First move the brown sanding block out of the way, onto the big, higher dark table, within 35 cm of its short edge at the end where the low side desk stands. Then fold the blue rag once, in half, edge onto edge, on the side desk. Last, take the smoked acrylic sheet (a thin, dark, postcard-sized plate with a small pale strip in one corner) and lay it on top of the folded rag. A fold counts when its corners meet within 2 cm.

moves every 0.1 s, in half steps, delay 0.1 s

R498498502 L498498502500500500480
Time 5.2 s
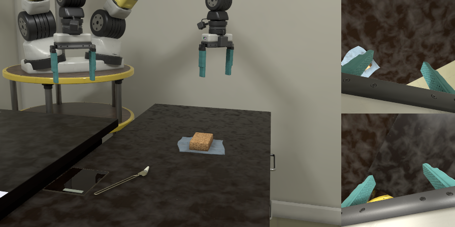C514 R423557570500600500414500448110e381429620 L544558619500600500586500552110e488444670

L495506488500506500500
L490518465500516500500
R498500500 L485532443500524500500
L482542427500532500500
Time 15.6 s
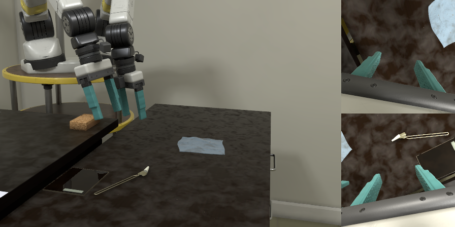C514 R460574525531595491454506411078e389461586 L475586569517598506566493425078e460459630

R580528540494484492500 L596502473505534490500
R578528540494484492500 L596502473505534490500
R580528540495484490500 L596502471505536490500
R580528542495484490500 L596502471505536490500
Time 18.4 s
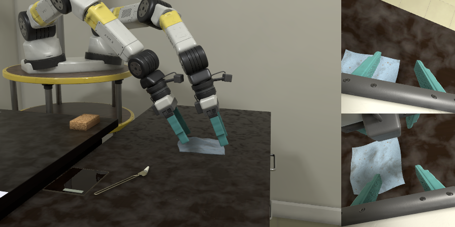C514 R515599552551586495490500401078e416487587 L545599547539592496490500401078e485501625

R496524504500500502460 L496524502500500502460
R496530502 L496528504500500502460
R496526500500500502463 L496526504500500502466
R496520502 L498520502
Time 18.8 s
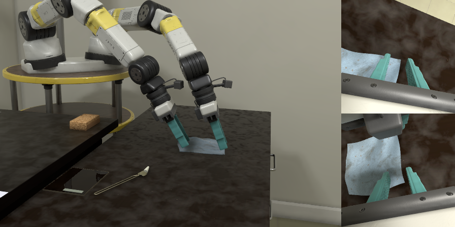C514 R515604552550586495490500401038e418490587 L545604547537593496490500401038e485505624

R498514502 L498514502
R498510502 L498510502
R498508502 L496510504
R498510502 L496508504
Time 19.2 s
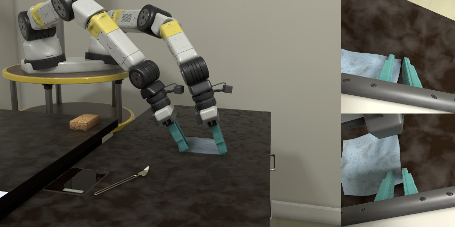C514 R515608552549587495490500401020e419493586 L545608547537593496490500401021e485509624

R498508500 L498504502
L498504502
L498504504500500500497
L498504504500500500496
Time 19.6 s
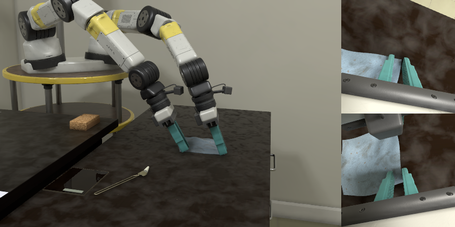C514 R515608552550587495490500401020e419494586 L544609547537593496490500401021e485510623

L498504504500500500490
hold
hold
L498504502500500500509
hold
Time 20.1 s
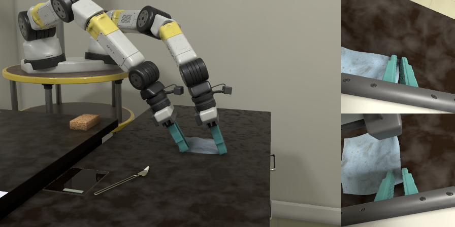C514 R515608552550587495490500401020e419494586 L545609547537593496490500401011e485510623

hold
hold
hold
R498508502500500500497 L498504504498500502497
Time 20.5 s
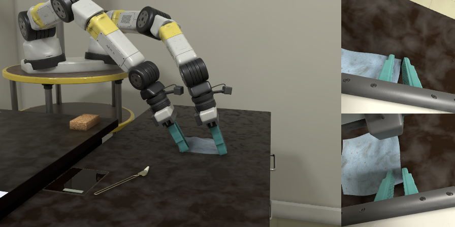C514 R515608552550587495490500401020e419494586 L545609547537593497490500401020e485511623

hold
L498504504500500500500
hold
R498508502498502502497 L498504502500500500497
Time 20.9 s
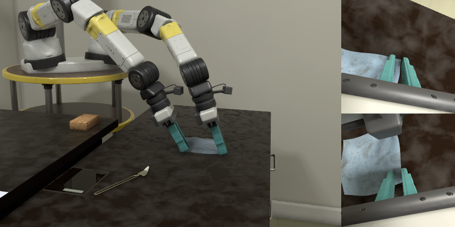C514 R515608552550586496490501400017e418494586 L545609547537593496490500401017e485510624

hold
R498508502500500500497 L498504502498500500497
hold
R496508500500500502497 L496504502500500500497
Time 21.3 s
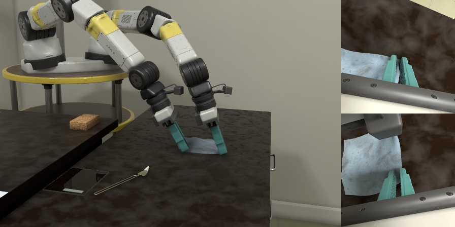C514 R515608552550586495490501401012e419494586 L545609547537593496490500401012e485510623

hold
R496508502498500500497 L496504502500500500497
hold
R496508502
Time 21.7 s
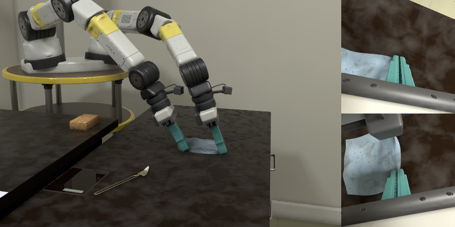C514 R515608552550586495490500401002e419494586 L545609547537593497490500401003e485510623

hold
hold
R496490504 L498486506498500502500
R498474508498500502500 L497468512496500502500
R501458518494500502500 L503454522492500500500
